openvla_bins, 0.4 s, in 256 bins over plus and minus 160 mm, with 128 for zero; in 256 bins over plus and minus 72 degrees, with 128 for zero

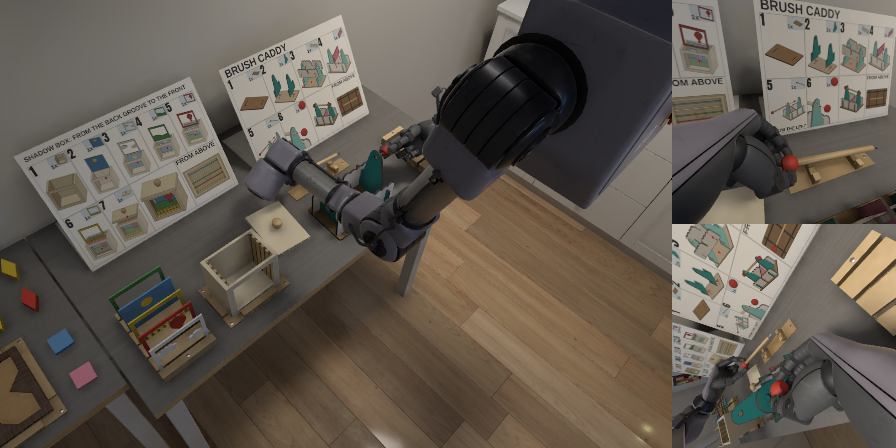R 133 -189 1256, -74 50 -44, -44 13 89, 16, tips 15 31 124, 22 63 125, 5 61 125, -12 43 56, -28 40 51. L -121 -114 1261, 47 23 85, 68 52 -51, 15, tips 14 -32 124, 22 -65 126, 5 -60 124, -12 -41 58, -27 -38 53. Base. Camera 1828, 5 -61 -79

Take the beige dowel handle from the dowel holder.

128 128 128 128 128 128 3 128 128 128 128 128 128 128 128 128 128 128 128 128 128 128 89 154 72 142 119 137 0 128 128 128 128 128 128 128 128 128 128 127 127 128 127 127 128 128 128
